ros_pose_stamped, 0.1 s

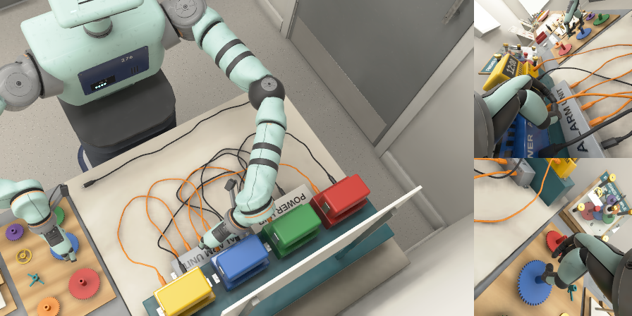R 425 -303 50, -4 0 -100, 100 3 -4, 7, tips 14 26 91, 15 54 92, 5 37 62. L 600 14 117, -9 -2 -100, -19 98 0, 0, tips 14 -32 90, 16 -44 92, 6 -37 53. Base. Camera 846 -162 1290, -32 27 -91, 50 86 8
right_pose: {position: {x: 0.4253, y: -0.3028, z: 0.0500}, orientation: {x: -0.696, y: -0.718, z: 0.013, w: 0.012}}
right_gripper: {position: 0.0067}
right_thumb: {thumb_x: 0.0144, thumb_y: 0.0259, thumb_z: 0.0906}
right_index: {index_x: 0.0147, index_y: 0.0536, index_z: 0.0915}
right_middle: {middle_x: 0.0051, middle_y: 0.0367, middle_z: 0.0621}
left_pose: {position: {x: 0.5997, y: 0.0144, z: 0.1171}, orientation: {x: 0.094, y: -0.995, z: 0.004, w: 0.045}}
left_gripper: {position: 0.0000}
left_thumb: {thumb_x: 0.0135, thumb_y: -0.0321, thumb_z: 0.0903}
left_index: {index_x: 0.0159, index_y: -0.0435, index_z: 0.0922}
left_middle: {middle_x: 0.0058, middle_y: -0.0372, middle_z: 0.0532}
base: {forward: 0.0000, left: 0.0000, turn_left: 0.000}

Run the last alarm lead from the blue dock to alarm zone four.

right_pose: {position: {x: 0.4256, y: -0.3029, z: 0.0499}, orientation: {x: -0.696, y: -0.718, z: 0.013, w: 0.012}}
right_thumb: {thumb_x: 0.0148, thumb_y: 0.0253, thumb_z: 0.0904}
right_index: {index_x: 0.0141, index_y: 0.0529, index_z: 0.0916}
right_middle: {middle_x: 0.0050, middle_y: 0.0367, middle_z: 0.0620}
left_pose: {position: {x: 0.6086, y: 0.0153, z: 0.1199}, orientation: {x: 0.094, y: -0.995, z: 0.004, w: 0.023}}
left_thumb: {thumb_x: 0.0184, thumb_y: -0.0530, thumb_z: 0.0753}
left_index: {index_x: 0.0210, index_y: -0.0237, index_z: 0.0743}
left_middle: {middle_x: 0.0058, middle_y: -0.0372, middle_z: 0.0531}
base: {forward: 0.0001, left: 0.0000, turn_left: 0.000}
